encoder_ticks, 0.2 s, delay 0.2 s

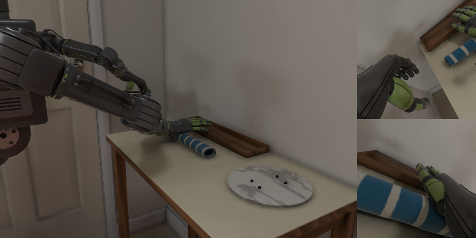R joints 61 -2 -100 59 -10 -61 116, 626 94 -16, 55 16 -82, 84 -12 53, 30, tips 55 104 74, 27 143 97, 4 154 102, -18 145 97, -40 117 92. L joints 97 69 -108 118 -129 56 -117, 490 295 117, 6 0 -100, -100 0 -6, 58, tips 15 -10 125, 21 -83 125, 4 -83 125, -13 -83 122, -28 -86 109. Torso joints 354. Base. Camera 44 -886 396, 46 84 -28, 88 -48 0
2745,2020,911,2725,1929,1357,3365,30,55,104,74,27,143,97,4,154,102,-18,145,97,-40,117,92,3157,2837,821,3390,584,2683,718,58,15,-10,125,21,-83,125,4,-83,125,-13,-83,122,-28,-86,109,354,0,0,2048

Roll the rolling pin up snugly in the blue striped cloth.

2712,1976,999,2570,1860,1476,3349,30,56,104,74,27,143,97,4,154,102,-18,145,97,-39,123,86,3158,2837,822,3391,585,2684,718,58,15,-11,125,21,-83,125,4,-83,125,-13,-83,122,-28,-85,109,353,0,0,2048
